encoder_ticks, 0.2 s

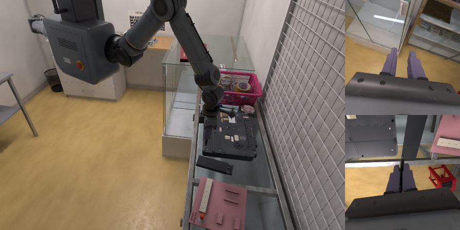R joints 10 140 -91 114 -10 26 -37, 31 -675 1107, 0 0 -100, -85 -53 0, 9. L joints 60 83 -64 123 -43 9 -104, 477 259 1164, 43 -61 -67, -82 -57 0, 26. Torso joints 544. Base. Camera -663 -917 1758, 68 42 -60, 53 -84 2
2161,3644,1008,3344,1937,2339,1623,9,2734,2990,1324,3443,1560,2146,859,26,544,0,0,2048

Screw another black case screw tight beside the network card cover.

2119,3650,1100,3384,1918,2321,1588,0,2734,2990,1324,3443,1561,2147,859,26,544,0,0,2048
